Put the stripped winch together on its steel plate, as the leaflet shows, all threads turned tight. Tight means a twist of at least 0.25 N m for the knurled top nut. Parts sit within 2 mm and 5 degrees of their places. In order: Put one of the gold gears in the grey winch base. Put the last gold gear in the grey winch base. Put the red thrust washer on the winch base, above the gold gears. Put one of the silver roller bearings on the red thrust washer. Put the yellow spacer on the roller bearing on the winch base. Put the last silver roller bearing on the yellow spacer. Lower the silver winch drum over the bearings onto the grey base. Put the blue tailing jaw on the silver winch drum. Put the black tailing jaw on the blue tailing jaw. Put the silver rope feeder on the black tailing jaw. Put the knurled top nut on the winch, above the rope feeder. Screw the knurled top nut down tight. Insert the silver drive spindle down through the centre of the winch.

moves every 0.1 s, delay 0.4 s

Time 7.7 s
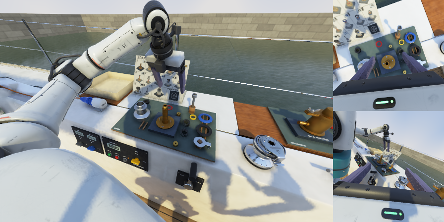C540 R591555226453507588586479547128e569593136 L510563361519592534587500451102e431537328 E533540

L513542517500504500500
L513542516500503500500
L512540514500503500500
L509536511500503500500
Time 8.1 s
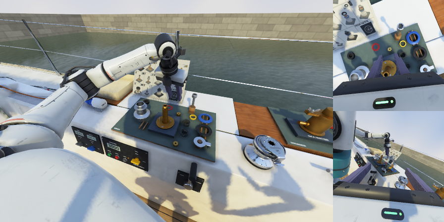C540 R591555226453507588586479547128e569593136 L516584369519593531585500447040e435544329 E533540

L505526506
L502516503
L501508501
hold
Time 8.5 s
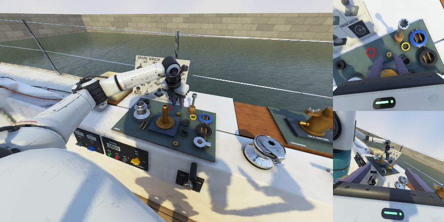C540 R591555226453507588586479547128e569593136 L522602376520594529582500442040e440551329 E533540

hold
hold
L499500500
hold
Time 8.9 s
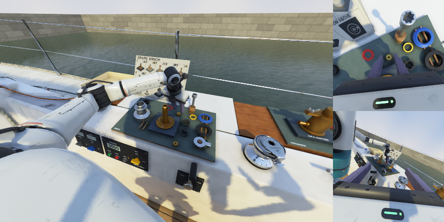C540 R591555226453507588586479547128e569593136 L524611378521594529581500441040e441554328 E533540

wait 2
L500505500
L500510500
L500514500
L500515500
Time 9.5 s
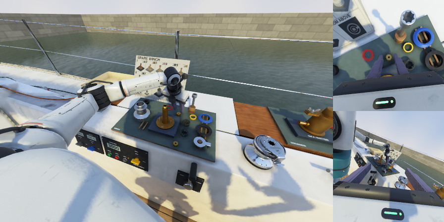C540 R591555226453507588586479547128e569593136 L523611378521593529581500441040e441554328 E533540

L500512500
L500508500
hold
hold
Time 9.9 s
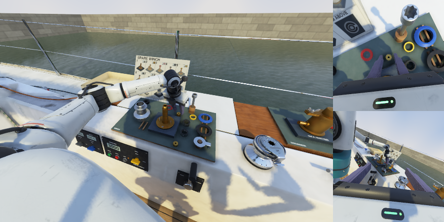C540 R591555226453507588586479547128e569593136 L523615378521594529581500441040e441556328 E533540

L500500500500500500480
hold
L500500500
hold
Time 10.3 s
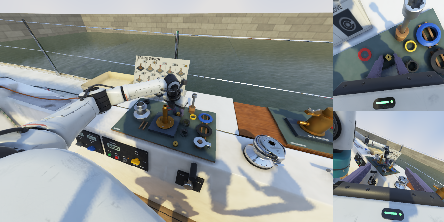C540 R591555226453507588586479547128e569593136 L523618378521594529581500441040e441558328 E533540

hold
hold
L500500500500500500495
hold
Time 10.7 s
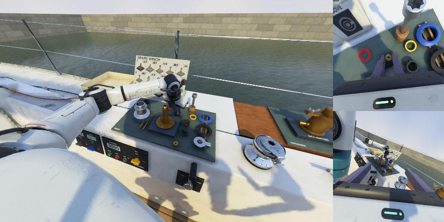C540 R591555226453507588586479547128e569593136 L523618378521594529581500441025e441558328 E533540

hold
L497490501
L493481502500501500500
L487480503500506500500
L481485503499512500500
L479488503499516500500
L480489501500518500500
L480491499500518500500
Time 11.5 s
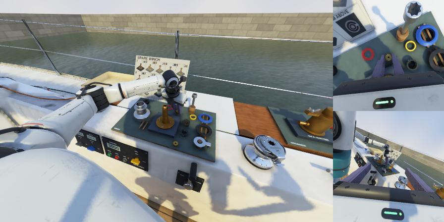C540 R591555226453507588586479547128e569593136 L521613378521593529580500440025e439556328 E533540

L479492498500518500500
L479492496500519500500
L479492495500519500500
L479492493500519500500
